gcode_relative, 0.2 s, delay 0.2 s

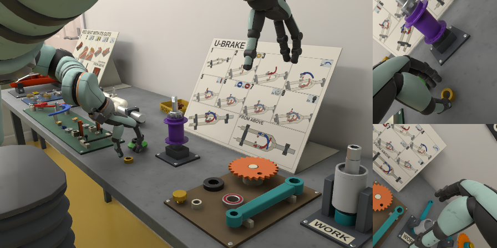R 451 -350 1112, 0 0 -100, 100 0 0, 81, tips 13 -10 103, 18 89 104, 3 90 105. L 379 35 852, 0 0 -100, -100 -3 0, 31, tips 13 -18 105, 20 -61 105, 5 -62 105. Base. Camera 8 -720 1203, 56 76 -33, 80 -60 -4

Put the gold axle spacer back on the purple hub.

T2 G91 G1 X-0.1 Y-0.2 Z-7.0 A0.0 B0.0 C0.0 S23.8
T2 M100 (thumb) 0.1 -3.7 0.5
T2 M100 (index) 0.0 3.8 0.4
T2 M100 (middle) 0.8 3.8 0.6
